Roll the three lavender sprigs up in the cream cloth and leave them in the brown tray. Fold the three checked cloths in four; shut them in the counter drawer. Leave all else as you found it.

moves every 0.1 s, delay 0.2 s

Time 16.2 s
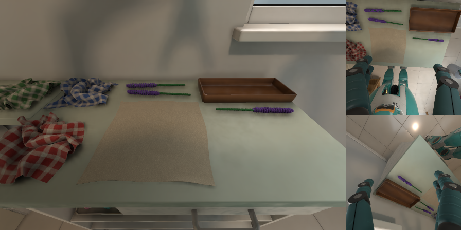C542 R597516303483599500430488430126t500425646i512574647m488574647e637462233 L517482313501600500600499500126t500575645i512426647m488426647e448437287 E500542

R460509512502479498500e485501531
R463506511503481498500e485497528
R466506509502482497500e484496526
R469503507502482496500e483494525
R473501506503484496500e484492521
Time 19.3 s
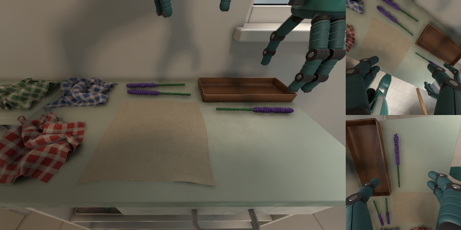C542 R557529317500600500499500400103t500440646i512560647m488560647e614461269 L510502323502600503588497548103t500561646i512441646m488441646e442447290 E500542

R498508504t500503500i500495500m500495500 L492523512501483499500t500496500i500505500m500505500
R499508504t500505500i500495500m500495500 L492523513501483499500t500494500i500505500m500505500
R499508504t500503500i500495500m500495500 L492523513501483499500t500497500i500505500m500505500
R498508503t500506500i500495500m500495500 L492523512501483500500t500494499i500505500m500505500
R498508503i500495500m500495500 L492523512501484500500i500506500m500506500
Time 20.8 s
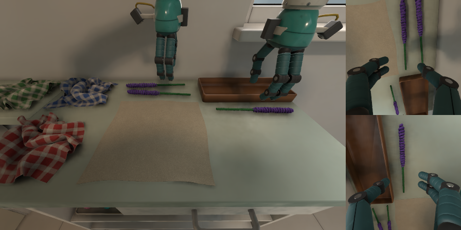C542 R555541322500600499499499400060t500462645i512539647m488539647e609469273 L498537343501600508517492598060t500538646i512462646m488462646e441466291 E500542

R499504502t500505500i500495500m500495500 L497509505501493500500t500495500i500505500m500505500
Rt500504500i500495500m500495500 L497507504500494500500t500495500i500505500m500505500
R500501500i500495500m500495500 L499505503i500505500m500505500
R500501500t500504500i500497500m500497500 L500502501t500492498i500505499m500505499
Rt500510498i500493499m500493499 Lt500486496i500511498m500511498
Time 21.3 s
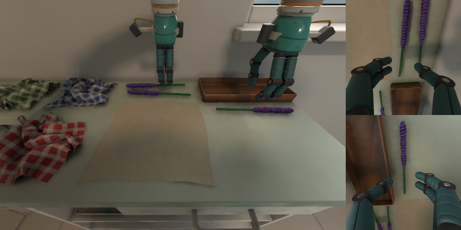C542 R554543323500600499499499400046t500469645i512532647m488533647e608470274 L496543346500600509502492600046t500531646i512468646m488468646e443470291 E500542

Rt500501500i500498500m500498500 Lt500501500i500501500m500501500
R500500500501500500500t500500501i500496500m500496500 Lt500502502i500501501m500501501
R499503499503500500500t500501500 L500503500500501500500t500506502
R498506498505501500500t500502500i500496500m500496500 L500506500500502500500t500499501i500502501m500502501
R497510497506501500500t500504499i500498500m500498500e504500497 L501510499499503500500t500495499i500504499m500504499
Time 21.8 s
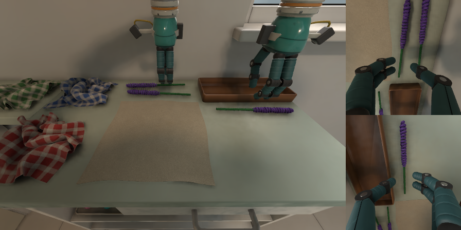C542 R554543323500600500499500400036t500474645i512527646m488527646e609470274 L496543346500600508501492600034t500525645i512475646m488475646e443470291 E500542

R497511498508501500500t500509497i500493498m500493498 L501511499498503500500t500497500i500503500m500503500
R497512498508501500500t500501500i500499500m500499500 L500512499498503500500t500495499i500505499m500505499
R496512497507501500500t500509497i500492498m500492498 L500512500499503500500t500488496i500510497m500510497
R497511497506501500500t500499502i500499501m500499501 L501511500499503500500t500499500i500501500m500501500
R498511498504501500500t500501502i500497501m500497501 L500510500t500490497i500508498m500507498
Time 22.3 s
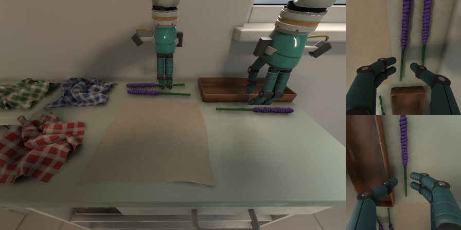C542 R553548323500599512497512401023t500481644i512521645m488521645e611471272 L496548346500600506506494600028t500523645i512478646m488478646e445473290 E500542

R499509500502500500500t500503500i500497500m500497500 L500509500t500504502i500498502m500498502
R499508500t500517493i500487496m500487496 L500508500t500495499i500503500m500504500
R500508500t500499500i500499500m500499500 L500507500t500505503i500497502m500497502
R500508501 L500507500i500498501
R500507501 L500506500
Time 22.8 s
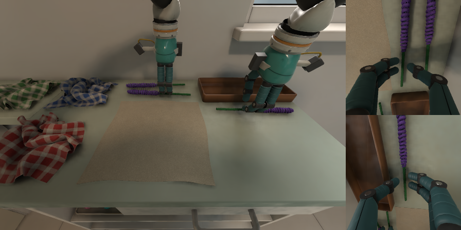C542 R551554322500598518496518402013t500486643i512516645m488516645e611474271 L496554346500600505509495599017t500517644i512483646m488483646e447477290 E500542

R501506501 L500505500t500502500m500499500
R500504501 L500503500
R500503500 L500502500
R500502500 L500501500
L500501500
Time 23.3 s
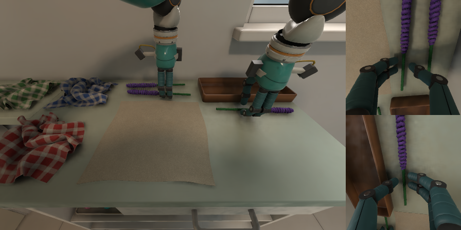C542 R552557322500598518496518402019t500481645i512517646m488517646e610476271 L496557346500600505509495599021t500520645i512481647m488481647e448478289 E500542

hold
hold
R500501501498500500500t500502500i500499500m500499500 L500501500499500500500t500498500i500502500m500502500
R500502501495500500500 L500501500498500500500t500497499i500503499
R500502501494500500500i500498500m500498500 L501501500498500500500t500497500i500503500m500503500
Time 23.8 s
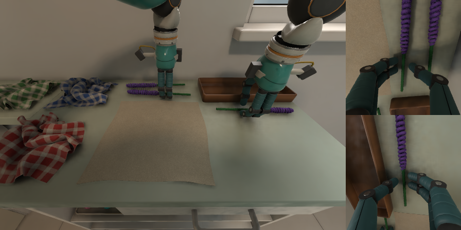C542 R552558322500598518496518402019t500481645i512517646m488517646e610477271 L496557346500600505509495599021t500520645i512481647m488481646e448479289 E500542

R500501501495500500500i500499500m500499500 L501501500498500500500t500499500m500501500
R500500501497500500500t500504498i500497499m500497499 Lt500496499i500503499m500503499
Rt500501500i500500501m500500501 Lt500501500i500501500m500501500
R499500500t500503499i500498499m500498499 Lt500497499i500503499m500503499
Rt500500502i500499501m500499501 Lt500499501i500502501m500502501
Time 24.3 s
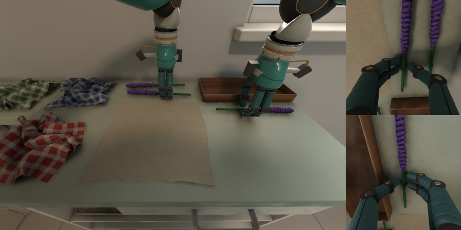C542 R552559323500600510496510401014t500484644i512515646m488515646e608477273 L496558346500600502509498600014t500516645i512485646m488484646e451480289 E500542

Rt500503501i500496500m500496500 Lt500497501i500504501m500504501
Lt500497501
Rt500502499i500498499m500498499 Lt500499500i500502500m500502500
Rt500505498i500496499m500496499 Lt500495498i500505498m500505498
Rt500501500i500499500m500499500 Lt500499500i500500499m500501500
Rt500504499i500498500m500498500
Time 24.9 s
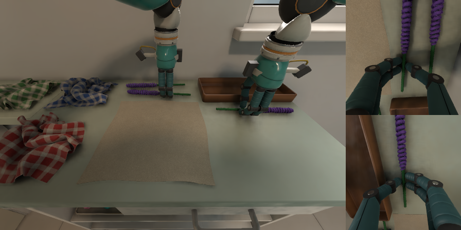C542 R551559323500599510496510401007t500487645i512512646m488512646e608477273 L496558346500600502509498600008t500513645i512489647m488488647e451480289 E500542

Ri500498499m500498499 Li500499501
Rt500504499i500497499m500497499 Lt500501500i500503500m500504500
Ri500497499m500497499 Li500504500m500505500
Li500505500m500506500
Li500505500
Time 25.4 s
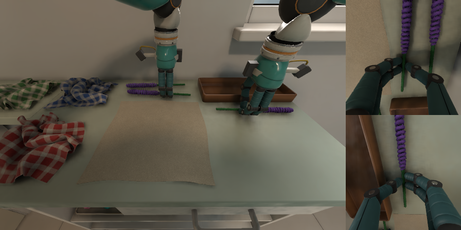C542 R551559323500599510496510401003t500490645i512510646m488510646e608477273 L496558346500600502509498600006t500513645i512490647m488490647e451480289 E500542

Rt500504498m500497499 Lt500498499i500501499m500501499
Lt500494498i500502498m500503498
Lt500493497
Rt500503499 Li500503499
hold
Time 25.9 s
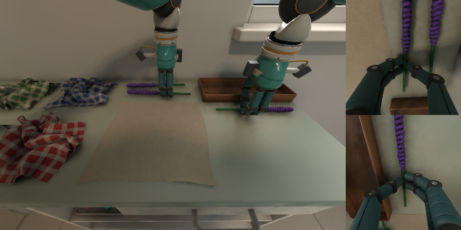C542 R551559323500599510496510401002t500490644i512510646m488510646e608477273 L496558346500600502509498600004t500513645i512492646m488493647e451480289 E500542

L500500500t500496499i500504499m500504499
Lm500504498
hold
hold
R500498500 L500498500
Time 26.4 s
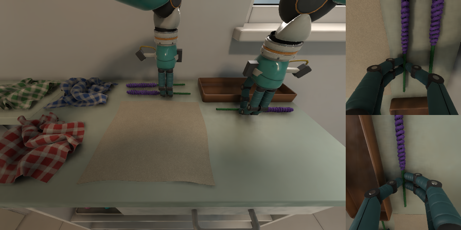C542 R551559323500599510496510401002t500490645i512510646m488510646e608477273 L496558346500600502509498600002t500512645i512492646m488494646e451480289 E500542

R500496499 L500496500
R500493499 L500493501
R500492499 L500491500
R501488497 L499488498
R501485494 L499486496
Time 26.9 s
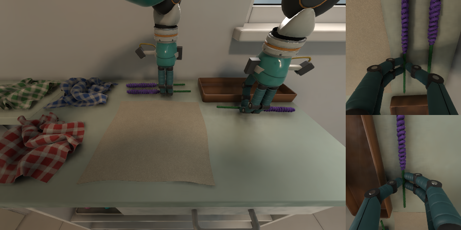C542 R551556322500599510496510401002t500490645i512510646m488510646e608476273 L496556346500600502509498600002t500512645i512493646m488494646e450479289 E500542

R500484492 L500485494
R499487492 L500486494
R500492495 L500492496
hold
hold
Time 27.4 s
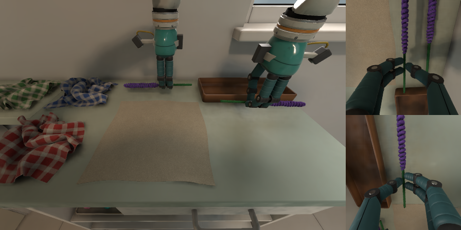C542 R552549319500599510496510401002t500490645i512510646m488510646e611472272 L496548344500600502509498600002t500512645i512493646m488494646e445474290 E500542

L500500500
L500500499
L500500492
L500500484500499500500
L499500477499498500500
Rm500498500 L499501472499498500500
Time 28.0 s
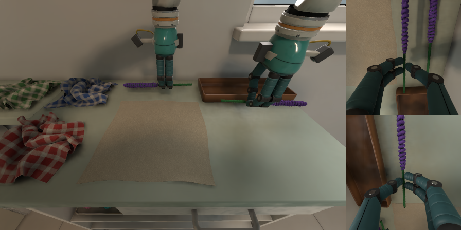C542 R552549319500599510496510401002t500490645i512510646m488510646e611472271 L496548342500600502509498600002t500512645i512493646m488494646e444473291 E500542

L500501469500498500500
L500501466500498500500
Rt500504498i500497499 L500501465499498500500i500504498m500502499
L499501464499497500500
L499501465
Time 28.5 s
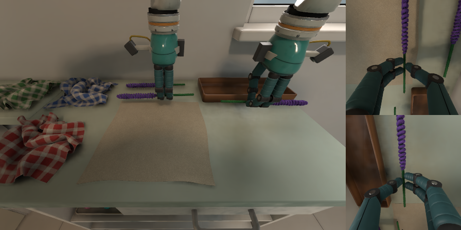C542 R552549319500599510496510401002t500490645i512510646m488510646e611472271 L496548327500600502505498600002t500512645i512493646m488494646e433471290 E500542

L500501467499498500500
Rm500497499 L500501471e494496499
L500502473
L500503476
L500505479
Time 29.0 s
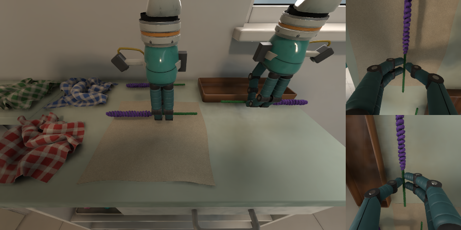C542 R552549319500599510496510401002t500491644i512510646m488510646e611472271 L496549308500600502501498600002t500512645i512493646m488493646e427469290 E500542

L500506481
L499507482
Ri500498500 L499508485
L500508490
L501508495
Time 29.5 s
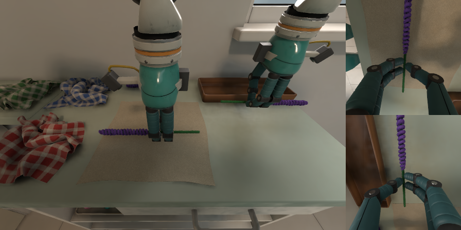C542 R552549319500599510496510401002t500491644i512510646m488509646e611472271 L496552297500600502502498600002t500512645i512493646m488493646e425471289 E500542

Ri500497499 L500508499
Rt500503499 L500508500
L500507500
hold
Rt500504499
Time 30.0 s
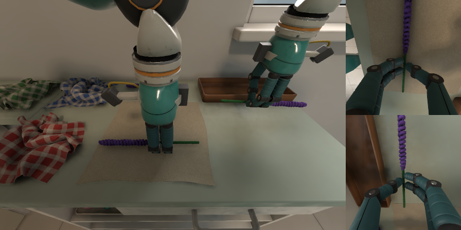C542 R552549319500599510496510401002t500491644i512510646m488509646e611472271 L496556294500600501502499600002t500512645i512493646m488493646e425474289 E500542

hold
Ri500497499
Rm500497499 Li500502499m500502500
Ri500496499 Lt500499500i500501500m500501500
Lt500501500i500499500m500499500
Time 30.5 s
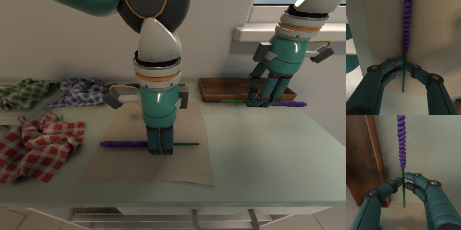C542 R552549319500599510496510401001t500491645i512510646m488509646e611472271 L496557294500600501502499600002t500512645i512493646m488493646e426474289 E500542

Rt500504498 Lt500503500i500498500m500498499
Lt500504500i500497500m500496500
Lt500504500i500495500m500495500
Li500494500m500493500
Lt500501500i500495500
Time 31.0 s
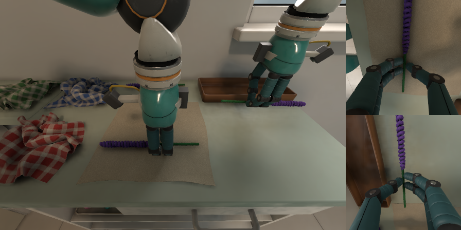C542 R552549319500599510496510401001t500491645i512509646m488509646e611472271 L496557294500600501502499600006t500515645i512491646m488491646e426474289 E500542

Li500496500m500496500
hold
hold
hold
L500496501i500499500m500499500
L500491501t500501500i500498500m500498500
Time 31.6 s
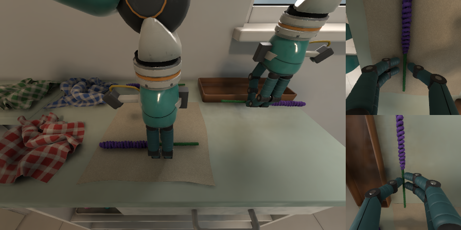C542 R552549319500599510496510401001t500491645i512509646m488509646e611472271 L496557294500600501502499600016t500517645i512484646m488484646e426474289 E500542

L500486502
L499484502t500502500
L499486503
L500489504
L500493507501500500500
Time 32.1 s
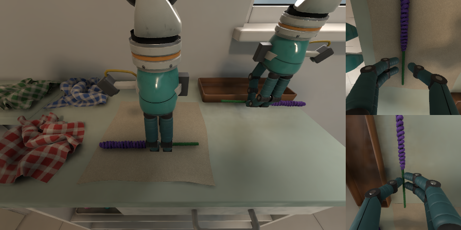C542 R552549319500599510496510401001t500491645i512509646m488509646e611472271 L496551295500600501501499600019t500518645i512483646m488483646e425471289 E500542

L499496512
L498498519502499500500
L498498525502499500500i500499500m500499500
L499498532503500500500
L499498536503500500500
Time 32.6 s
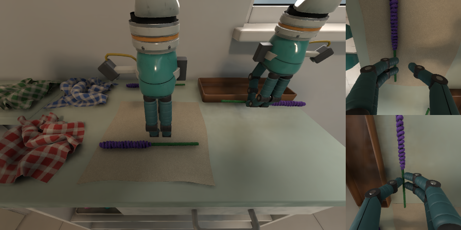C542 R552549319500599510496510401001t500491645i512509646m488509646e611472271 L495548302500600504501496600020t500519645i512482646m488482646e424469289 E500542

L498498539504499500500
L498498542504499500500e509497502
L498499544504500500500
L498499544504499500500t500501500
L498499543504499500500
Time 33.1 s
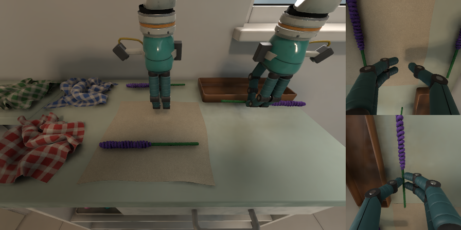C542 R552549319500599510496510401001t500491645i512509646m488509646e611472271 L494547323500600509500491600020t500519645i512482646m488482646e427468290 E500542

L498499542505500500500
L499499538504500499500
L499499534503499499500
L499500529502499500500
L499501524502500500500
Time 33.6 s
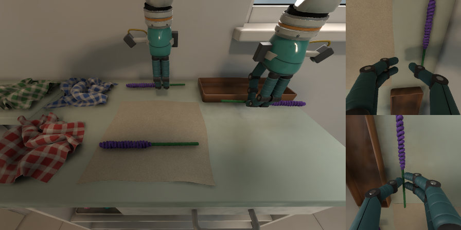C542 R552549319500599510496510401001t500491645i512509646m488509646e611472271 L493546345501599515499485599021t500520645i512482646m488482646e436470291 E500542

L500502519
L500505515
L500509513
L500511512
L500511509
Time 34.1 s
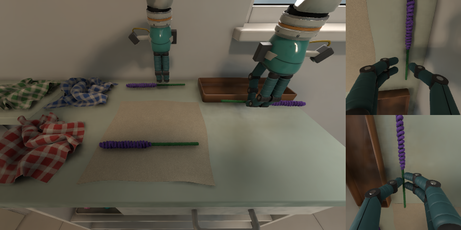C542 R552549319500599510496510401001t500491645i512509646m488509646e611472271 L493548357501599517498483599021t500520645i512482646m488482646e445473290 E500542

L500508506
L500504503
hold
hold
hold
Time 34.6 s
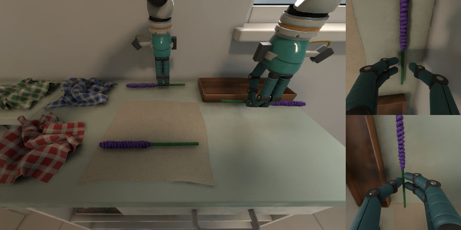C542 R552549319500599510496510401001t500491645i512509646m488509646e611472271 L493552360501599517498483599021t500520645i512482646m488482646e453477289 E500542

hold
L499501501
hold
L500500500
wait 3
L500503500
L500506500t500499500
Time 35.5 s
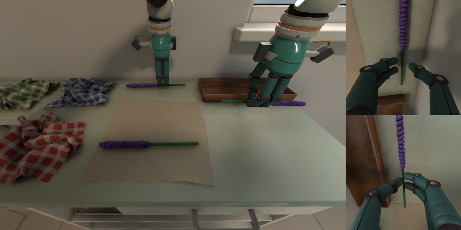C542 R552549319500599510496510401001t500491645i512509646m488509646e611472271 L492552360501599517498483598021t500520645i512482646m488482646e453478289 E500542

L500508500
L500508500499500500500
L500508500
L500506500499500500500t500497500i500503500m500503500
L501504501499500500500t500497499i500502499m500502499
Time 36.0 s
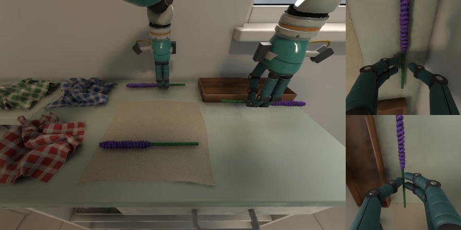C542 R552549319500599510496510401001t500491645i512509646m488509646e611472271 L492556360501599516498484599020t500519645i512482646m488482646e455480288 E500542

L501502501498500500500t500497500i500503500m500503500
L500501499497500501500t500499500i500501500m500501500
Lt500497499i500502500m500502500
L500500499499500500500t500501500i500499500m500499500
Lt500497499i500502499m500502499
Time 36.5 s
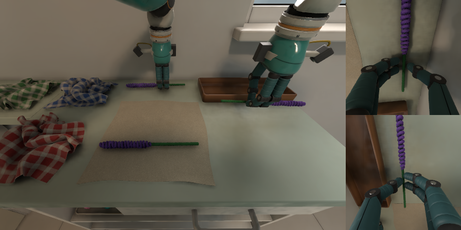C542 R552549319500599510496510401001t500491645i512509646m488509646e611472271 L492558360500599513498487599015t500516645i512484646m488484646e464482285 E500542

Lt500497499i500502499m500502499
Lt500497501i500503501m500504501
Lt500498501
Rt500504499i500496498 Lt500498501i500503501
Lt500499500i500501500m500501500
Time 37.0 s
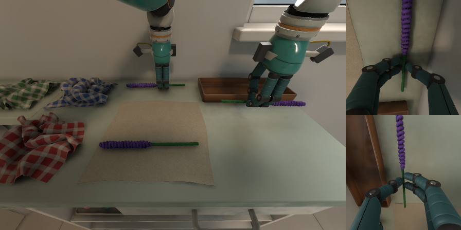C542 R552549319500599510496510401001t500491645i512509646m488509646e611472271 L492558360500599512498488599010t500513645i512486646m488487646e466482285 E500542

Lt500495498i500504498m500504498
Lt500495498i500504498m500504498
hold
hold
hold
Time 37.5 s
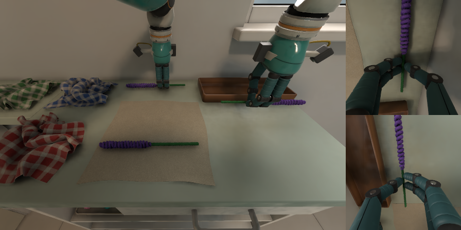C542 R552549319500599510496510401001t500491645i512508646m488509646e611472271 L492558360500599512498488599004t500510644i512489646m488489646e466482285 E500542

Lm500503499
hold
L500497501
L501495501
L502493501e494495503
L501492499e481493507
L499490497
L499488494
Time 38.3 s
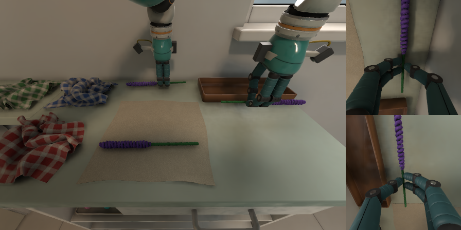C542 R552549319500599510496510401001t500491645i512508646m488509646e611472271 L493555360500599512498488599003t500510644i512489646m488490646e465481285 E500542

L500489489
L501489485
L501491482
L501494480
L502497478
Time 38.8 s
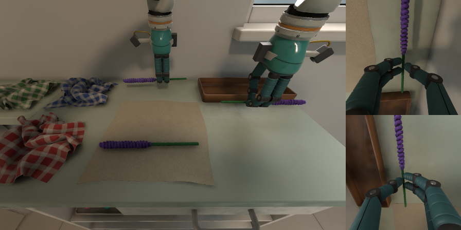C542 R552549319500599510496510401001t500491645i512508646m488509646e611472271 L493549355500599513498487599003t500510644i512489646m488490646e450475290 E500542

L502499475499500500500
L502500470498501500500
L502501466497501500500
L503501462497501500500
L503501460497501500500
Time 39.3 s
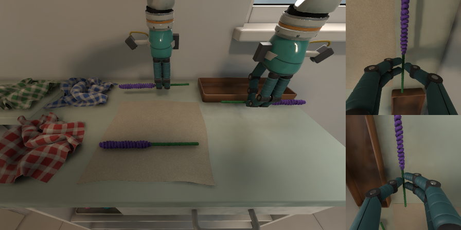C542 R552549319500599510496510401001t500491645i512508646m488509646e611472271 L494548341500599512499488599003t500510644i512489646m488490646e437471291 E500542

L503501460497501500500
L503502460
L502502462497501500500
L502502465
L502502470
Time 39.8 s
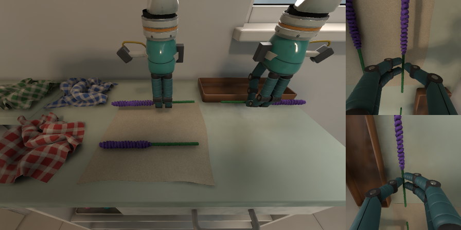C542 R552549319500599510496510401001t500491645i512508646m488509646e611472271 L495549319500600508501492600003t500510644i512489646m488490646e429469290 E500542

L501502476499500500500
L500503481
L500504484499500500500
L500506486
Rt500505498i500497499 L500507488
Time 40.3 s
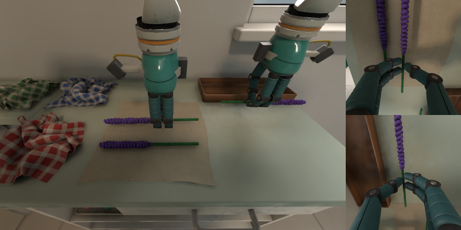C542 R552549319500599510496510401001t500491645i512508646m488509646e611472271 L496550305500600506501494600003t500510644i512489646m488490646e426469290 E500542

L500507490
L500506493
hold
L500501499
hold
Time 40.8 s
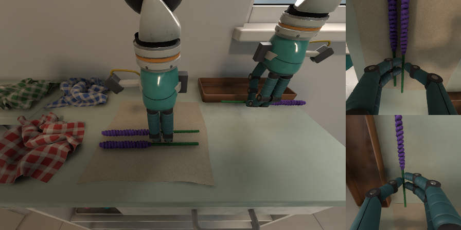C542 R552549319500599510496510401001t500491645i512509646m488509646e611472271 L496553300500600505501495600003t500510644i512489646m488490646e425472289 E500542

hold
L500503501
L500507502
L500509502
L500508501
L500505500
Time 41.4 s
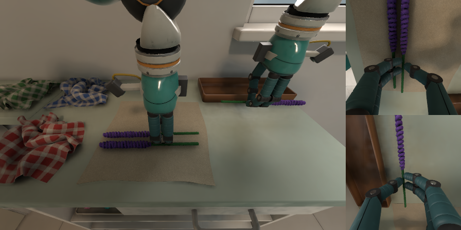C542 R552549319500599510496510401001t500491645i512509646m488509646e611472271 L496555300500600505501495600003t500510644i512489646m488490646e425473289 E500542

hold
hold
hold
Lt500498500i500501500m500501500
Lt500501500i500501500m500501500
Lt500502500i500498500m500498500
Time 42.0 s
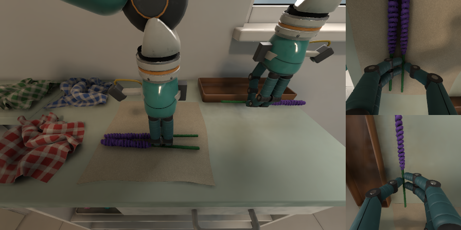C542 R552549319500599510496510401001t500491645i512509646m488509646e611472271 L496557301500600505501495600003t500510644i512490646m488490646e426474289 E500542

Lt500503500i500497500m500497500
hold
hold
hold
hold
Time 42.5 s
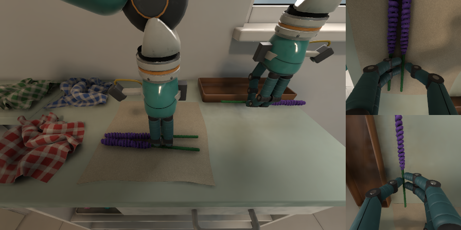C542 R552549319500599510496510401001t500491645i512509646m488509646e611472271 L496557301500600505501495600008t500512645i512487646m488488646e426474289 E500542

hold
L500495500t500501500i500499500
L499489500m500499500
L498484500t500503500m500498500
L497483500t500504500i500498500m500497500e498486501
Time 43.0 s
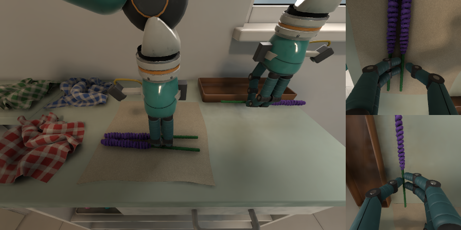C542 R552549319500599510496510401001t500491645i512509646m488509646e611472271 L496556300500600505501495600009t500513645i512486646m488487646e426474289 E500542

L497484500
R499500500 L497486499t500503501i500497501m500497501
R495500499 L494489499
R490499497 L490492498t500502501i500497501
R481499493499500501500 L486494495i500498500m500499500
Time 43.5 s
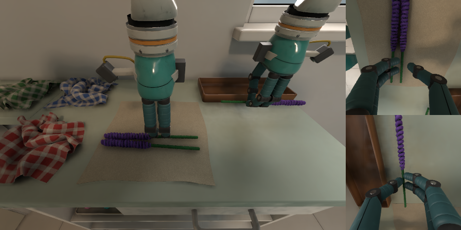C542 R551549319500599510496510401001t500491645i512509646m488509646e611472271 L495548300500600505501495600016t500517645i512484646m488484646e423467289 E500542

R473499490 L482494493499500501500t500502500i500498500m500498500
R466499488499499501500 L477494490
R461499487e477502515 L474494488499500500500t500502500i500498500m500498500
R456498486498499501500 L471494488498500500500
R453498484498499501500 L469495487498500500500t500502500i500498500m500498500
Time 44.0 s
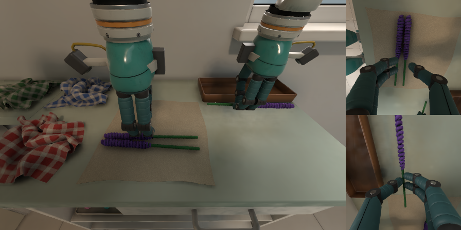C542 R540549315499600509497509400001t500491645i512509646m488509646e605474276 L486544297500600505501495600021t500520646i512481647m488481647e415464287 E500542

R453499484498499501500 L469496486
R453499484498499502500 L469496486499500500500t500502500m500498500
R454499485 L469496487498500500500i500499500
R457499487499500502500 L470496487i500499500
R462499489498500502500 L473497488499500500500m500499500e477490482
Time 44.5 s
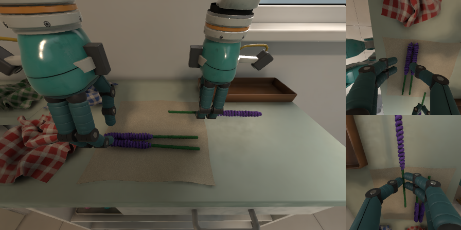C542 R515548306497600506498505400001t500491645i512509646m488509646e588477284 L469541290500600503501497600026t500522646i512479647m488479647e399461279 E500542

R468500490 L476498489499500500500t500501500i500498500m500498500
R472501492499499501500 L479499490
R474502494499499502500 L482499492499500500500
R476503495498500502500t500506497i500498499 L490500496
R477504495
